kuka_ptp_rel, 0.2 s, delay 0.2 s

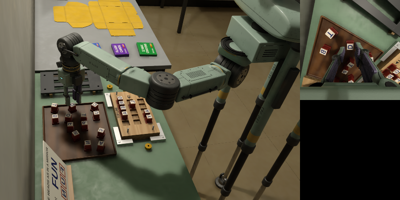R joints -29 96 89 80 84 92 11, 809 -114 69, 0 0 -100, -88 -48 0, 28. Torso joints 618. Base. Camera 881 838 879, -30 -71 -63, -95 28 14

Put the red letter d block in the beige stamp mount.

PTP_REL {A1 -0.04, A2 -0.54, A3 0.55, A4 0.18, A5 0.44, A6 -0.64, A7 -0.58}
